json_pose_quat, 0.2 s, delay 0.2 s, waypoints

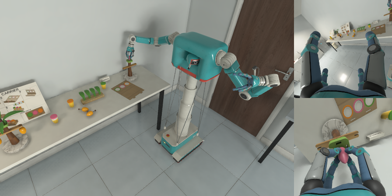R 275 -683 258, 20 -3 -98, 50 -86 13, 16, tips 0 -15 123, 15 0 122, 0 15 123, -15 0 122. L 188 468 522, 72 -69 -14, -66 -73 21, 126, tips 0 73 123, 73 0 123, 0 -73 123, -73 0 123. Base. Camera 1258 842 1163, -49 -60 -64, -78 62 2
{"right": {"position": [0.275, -0.683, 0.258], "rotation": [0.041, 0.960, 0.262, 0.092], "gripper": 0.016, "thumb": [0.000, -0.015, 0.123], "index": [0.015, 0.000, 0.122], "middle": [0.000, 0.015, 0.123], "ring": [-0.015, 0.000, 0.122]}, "left": {"position": [0.188, 0.468, 0.522], "rotation": [0.309, 0.725, -0.204, 0.580], "gripper": 0.126, "thumb": [0.000, 0.073, 0.123], "index": [0.073, 0.000, 0.123], "middle": [0.000, -0.073, 0.123], "ring": [-0.073, 0.000, 0.123]}, "base": [0.000, 0.000, 0.000]}

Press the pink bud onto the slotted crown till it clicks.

{"right": {"position": [0.275, -0.683, 0.256], "gripper": 0.002, "thumb": [0.000, 0.010, 0.105], "index": [-0.017, 0.000, 0.098], "middle": [-0.001, -0.021, 0.097], "ring": [0.018, 0.000, 0.097]}, "left": {"rotation": [0.306, 0.726, -0.201, 0.582]}, "base": [0.000, 0.000, -0.001]}
